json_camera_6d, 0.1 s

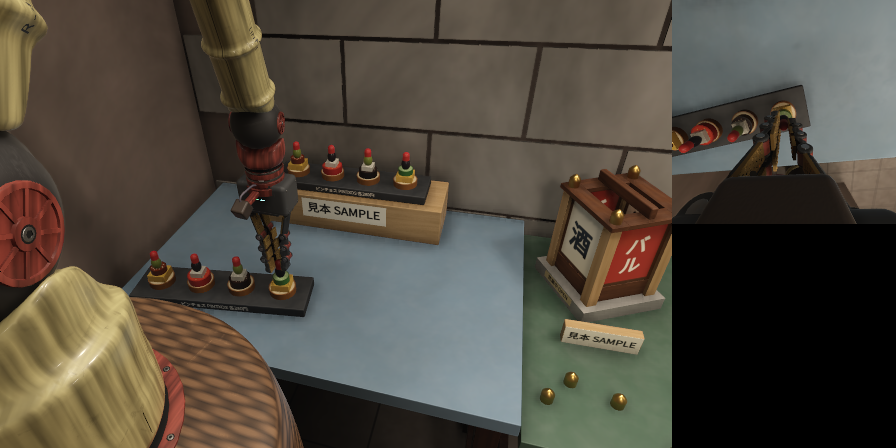R -108 66 923, 5 81 59, 93 17 -32, 12. Base. Camera 685, -5 -81 -58
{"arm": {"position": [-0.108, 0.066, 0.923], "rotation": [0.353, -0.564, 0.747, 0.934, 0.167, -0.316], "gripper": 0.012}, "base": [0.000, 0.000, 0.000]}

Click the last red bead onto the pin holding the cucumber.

{"arm": {"position": [-0.108, 0.065, 0.922], "rotation": [0.354, -0.562, 0.747, 0.934, 0.166, -0.317], "gripper": 0.033}, "base": [0.000, 0.000, 0.000]}
